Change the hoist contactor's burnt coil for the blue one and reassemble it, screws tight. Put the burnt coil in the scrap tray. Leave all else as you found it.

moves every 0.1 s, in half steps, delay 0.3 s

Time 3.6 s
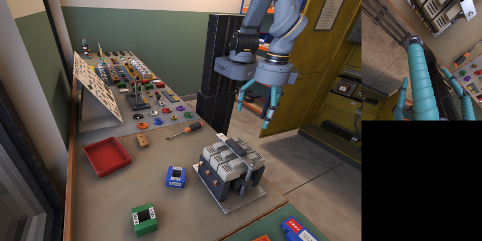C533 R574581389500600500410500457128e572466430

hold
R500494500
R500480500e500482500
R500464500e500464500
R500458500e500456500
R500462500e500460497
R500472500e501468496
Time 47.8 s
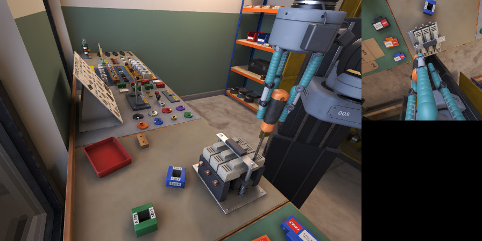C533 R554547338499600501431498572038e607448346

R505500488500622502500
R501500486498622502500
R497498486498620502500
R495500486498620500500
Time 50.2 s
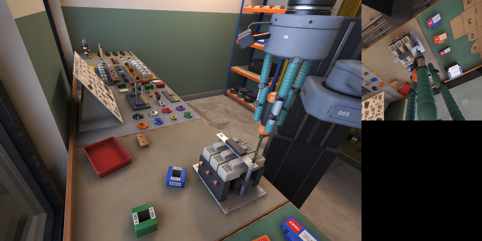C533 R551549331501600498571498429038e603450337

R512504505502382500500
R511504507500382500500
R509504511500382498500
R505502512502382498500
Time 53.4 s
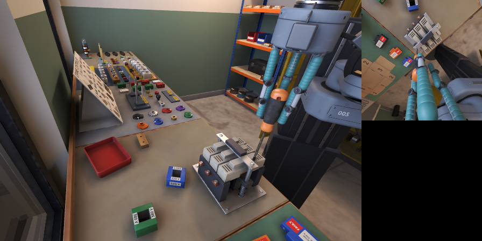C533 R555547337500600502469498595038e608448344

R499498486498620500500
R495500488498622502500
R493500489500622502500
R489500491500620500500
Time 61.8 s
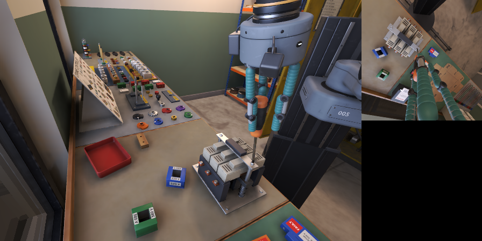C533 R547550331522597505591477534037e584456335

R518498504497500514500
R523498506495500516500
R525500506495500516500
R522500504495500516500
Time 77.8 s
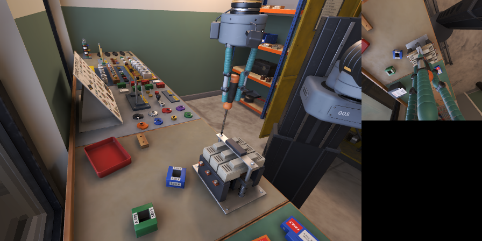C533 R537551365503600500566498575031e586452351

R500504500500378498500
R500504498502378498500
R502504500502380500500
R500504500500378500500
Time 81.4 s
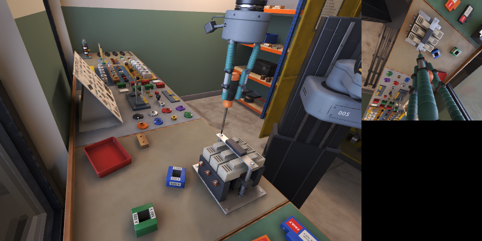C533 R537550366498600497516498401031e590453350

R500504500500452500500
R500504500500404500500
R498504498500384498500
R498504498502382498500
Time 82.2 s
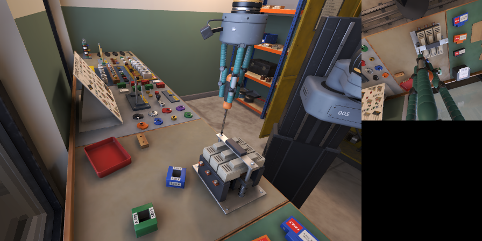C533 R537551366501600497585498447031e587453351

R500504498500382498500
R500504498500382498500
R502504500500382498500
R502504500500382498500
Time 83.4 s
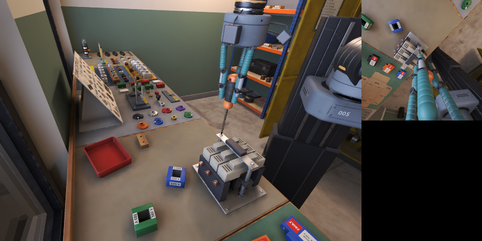C533 R537550365501600503458497591031e588450351

R500504502500382498500
R500502502502390498500
R500500500502436500500
R500498500500488500500
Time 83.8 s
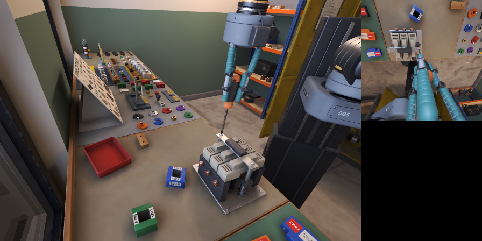C533 R538550366498600502404497528031e590450352

R500492500500522500500
R500486500500542500500
R500488500500574500500
R500496498500604500500
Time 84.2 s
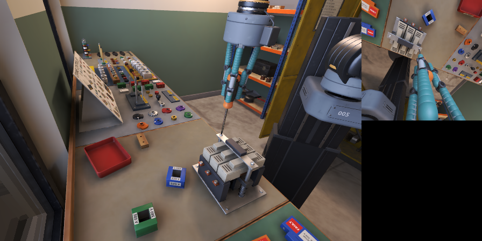C533 R538550366497600502400498494031e591450353

R500500498500618500500
R498500498500622502500
R500500500500620502500
R500500500500620500500
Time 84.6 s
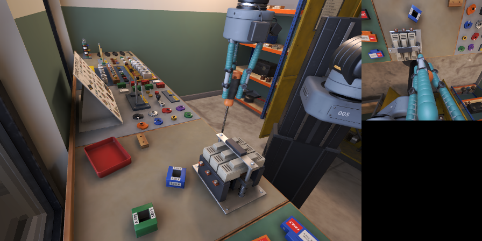C533 R538548365499600503415498552031e591450352

R498500500498620500500
R498500500498620502500
R500500500500622502500
R500498500500622502500
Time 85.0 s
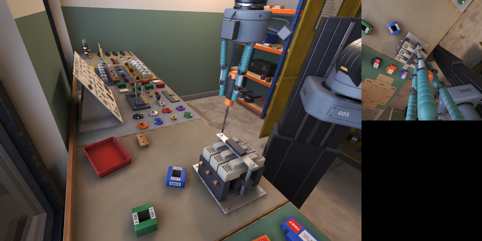C533 R538548365503600503487498599031e588451351

R500498500500622500500
R500500500500620500500
R498500502500620502500
R500500502500622502500
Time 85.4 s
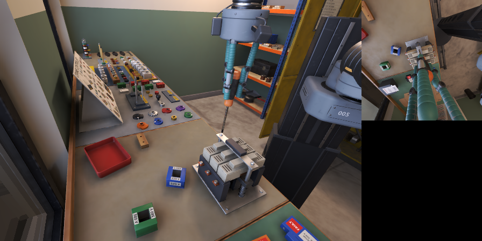C533 R537548365503600500569498572031e587452351

R502500500500622502500
R500500500500622500500
R500500502500620500500
R500500502500620500500
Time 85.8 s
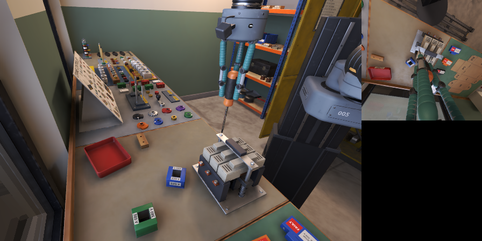C533 R537548366502600498600498491031e588452351

R500500500500622502500
R500500500500614502500
R502508500500572500500
R500516500
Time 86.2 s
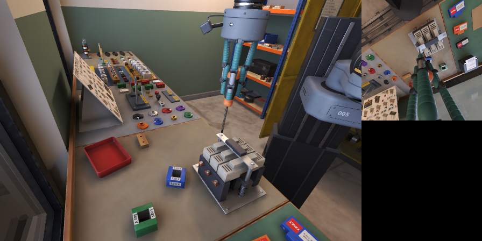C533 R537549366499600497555498417031e589452350

R500514500500504500500
hold
hold
hold
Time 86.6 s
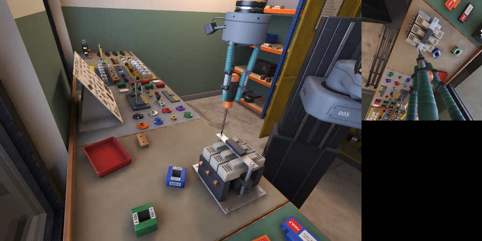C533 R537550366498600498515498401031e590453350

R498504500500452498500
R498504500500404498500
R500504500500386498500
R500504498500384500500
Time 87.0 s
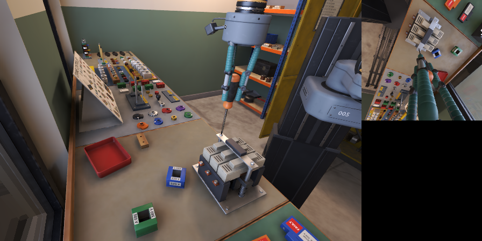C533 R537550366498600498518498402031e590453350

R500504498500382500500
R500504498500380500500
R500504498500382498500
R500504498500382498500
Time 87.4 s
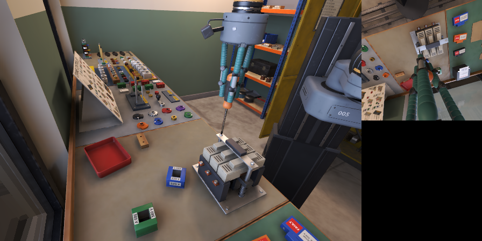C533 R537550366501600497585498447031e588453351

R502504498500382498500
R502504498500382500500
R502504500500382498500
R502504500500382498500
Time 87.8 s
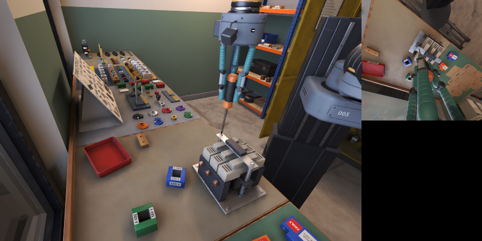C533 R537550366503600499596498529031e586452351

R500504500500382498500
R502504500500382498500
R502504500502382498500e504500496
R502504500502380498500
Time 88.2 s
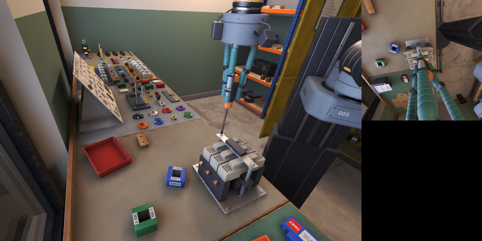C533 R537550365502600501541498591031e587452351

R502504500502382498500
R500504500502382498500
R500504502500382498500
R500504502500382498500
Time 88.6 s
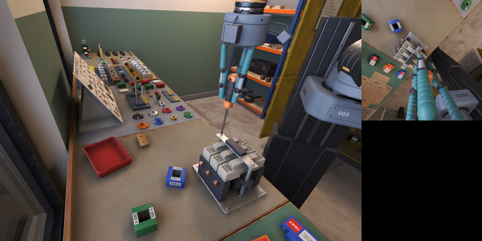C533 R538550365500600503457497590031e588451351

R500504502502382498500
R500504500502390500500
R500502500502436500500
R500498500500488500500
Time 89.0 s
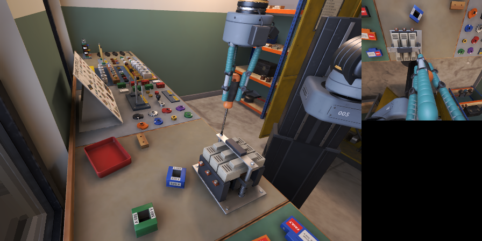C533 R538550366498600502404498527031e590450352

R500492500500522500500
R500486500500542500500
R500488500500574500500
R500496500500604500500
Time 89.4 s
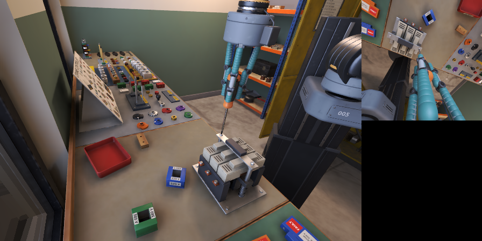C533 R538550366497600502400497494031e591450353

R500500498500618500500
R498500498500620500500
R500500500500620500500
R500500500500622502500
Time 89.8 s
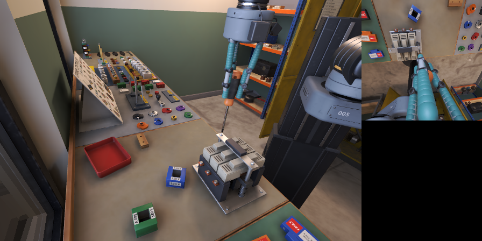C533 R538548366499600503415498552031e591450352

R500500500500622502500
R498498500500622502500
R498500500498620502500
R498500500498620502500
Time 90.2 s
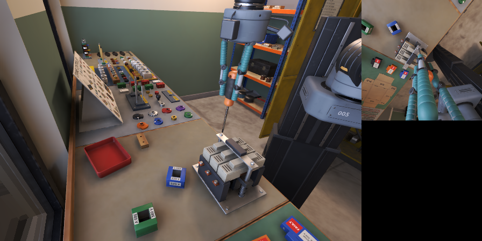C533 R538548365502600503487498599031e589451351

R500500500500620502500
R500500500500622500500
R500500500500622500500
R500498502500622500500
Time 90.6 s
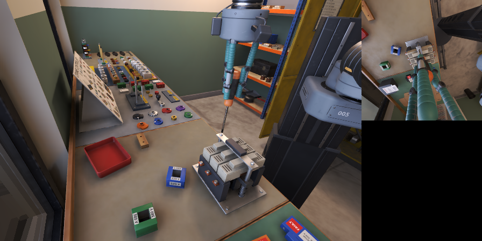C533 R537548366503600500569498572031e587452351

R500498502500620500500
R500500500500620502500
R500500500500620502500
R502500500500622500500
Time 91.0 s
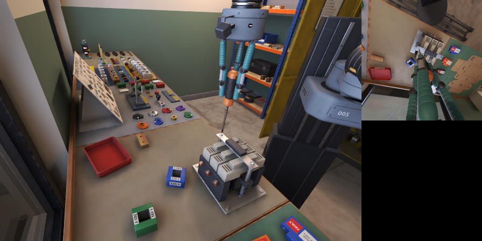C533 R537548366502600497600498491031e587452351

R502500502500622500500
R500502502500612500500
R500508500500572500500
R500516498
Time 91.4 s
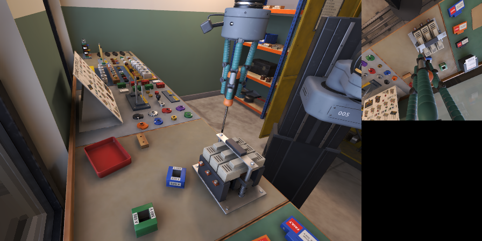C533 R537548366499600497555498416031e589452350

R500514500
R500504500500500500500
R500504500
hold
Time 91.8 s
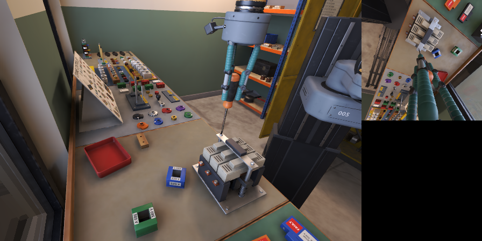C533 R537550366498600498515498401031e590453350

R500504500500492500500
R500504500500452500500
R500504500500408500500
R498504498500386498500
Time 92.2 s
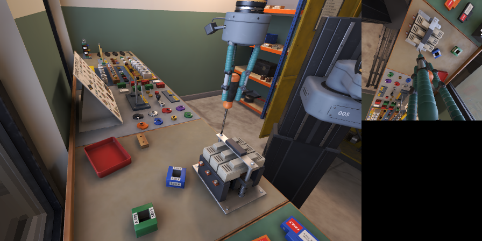C533 R537550366498600498515498401031e590453350

R498504498500382498500
R500504498500382500500
R502504498500382500500
R500504498500382500500
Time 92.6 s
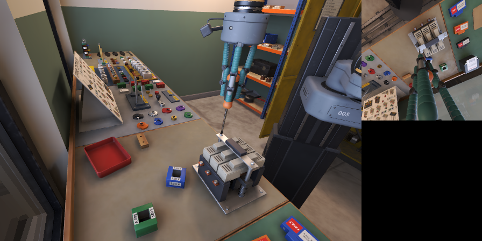C533 R537550366500600497564498423031e588453351

R500504498500384498500
R500504498500382498500
R502504498500382498500
R502504500500382498500
